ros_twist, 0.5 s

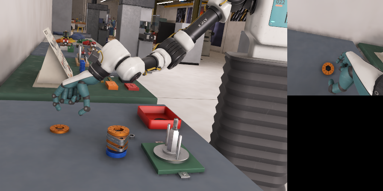R 448 -639 58, 24 -2 -97, -6 -100 1, 39, tips 16 10 115, 15 84 116, 6 44 74, -10 40 66, -21 39 60. Base. Camera 1173 -292 333, -95 -17 -25, -20 97 11

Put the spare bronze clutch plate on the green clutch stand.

twist: {linear: {x: 0.023, y: -0.028, z: -0.040}, angular: {x: 0.02, y: -0.09, z: -0.12}}
gripper: {position: 0.039}
thumb: {thumb_x: -0.002, thumb_y: 0.000, thumb_z: 0.000}
index: {index_x: 0.000, index_y: 0.000, index_z: 0.000}
middle: {middle_x: 0.000, middle_y: 0.000, middle_z: 0.000}
ring: {ring_x: 0.000, ring_y: 0.000, ring_z: 0.000}
little: {little_x: 0.000, little_y: 0.000, little_z: 0.000}
cmd_vel: {linear: {x: 0.000, y: 0.000}, angular: {z: 0.000}}
